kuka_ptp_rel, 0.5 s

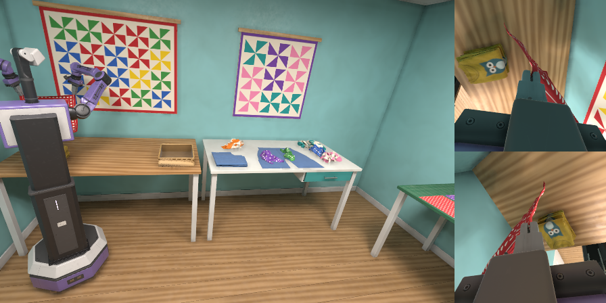R joints 157 41 35 88 -12 -92 96, 539 -261 492, 21 22 -95, -68 -67 -31, 2. L joints 137 28 67 84 100 94 -113, 538 72 493, 21 -22 -95, 67 -67 30, 2. Torso joints 832. Base. Camera -1706 -70 881, 70 -60 -39, -62 -78 9

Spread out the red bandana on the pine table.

R: PTP_REL {A1 0.37, A2 0.18, A3 -0.10, A4 0.26, A5 0.01, A6 -0.15, A7 0.12}
R: GRIP(0.0)
L: PTP_REL {A1 0.00, A2 -0.08, A3 0.08, A4 -0.01, A5 0.01, A6 -0.03, A7 0.11}
L: GRIP(0.0)
SET_base({forward -58.3, left 4.2, turn_left -9.05})
